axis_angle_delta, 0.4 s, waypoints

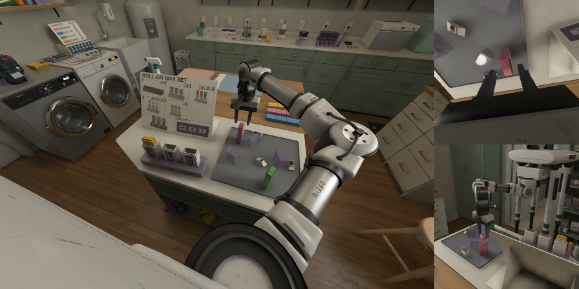R 787 113 140, 0 -1 -100, -4 100 -1, 46. Base. Camera 244 29 564, 63 24 -74, 36 -93 0

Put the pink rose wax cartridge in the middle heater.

position: -0.1 0.0 -3.6; rotation: 0.00 0.00 1.00 0.5
base: 0.0 0.0 0.0
